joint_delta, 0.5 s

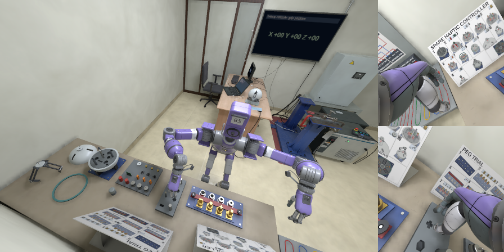R joints 144 63 -95 107 74 -72 48, 584 -265 120, 0 0 -100, 100 -1 0, 28, tips 15 25 125, 23 68 126, 7 68 125, -10 40 66. L joints 150 72 -78 100 86 -90 28, 530 354 243, 0 0 -100, -100 0 0, 50, tips 15 -14 124, 24 -80 125, 6 -79 125, -10 -40 66. Torso joints 255. Base. Camera 961 -102 1000, -75 -21 -63, -31 95 6

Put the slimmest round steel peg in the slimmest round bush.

R497552488423540546365501t500500500i500499500m500499500r500500500 L499500500500500500500501t500500500m500499500r500500500 B500500500
